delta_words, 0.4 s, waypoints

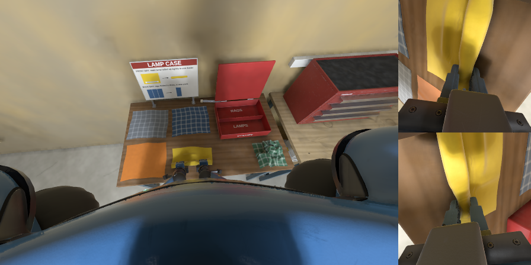R 24 890 227, -5 84 55, -9 -55 83, 21. L -115 893 213, -6 84 54, 9 55 -83, 23. Base. Head -6 63. Camera 920, 0 89 46, 100 0 0

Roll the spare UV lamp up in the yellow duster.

R down 1 away 3 tipnear 16 tipright 2 close 3 L up 1 away 4 tipnear 16 tipright 1 close 4 B499500500
